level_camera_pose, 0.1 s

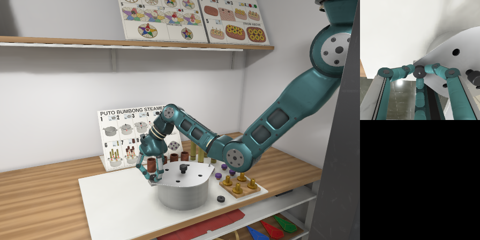R -84 447 790, 1 100 0, 100 -1 3, 24, tips 0 -21 151, 18 10 151, -17 10 151. Base. Camera 573, 1 28 96, 100 -2 0
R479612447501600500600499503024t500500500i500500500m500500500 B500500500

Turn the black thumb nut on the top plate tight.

R479612447500600500594500466010t500504498i496498498m505498498
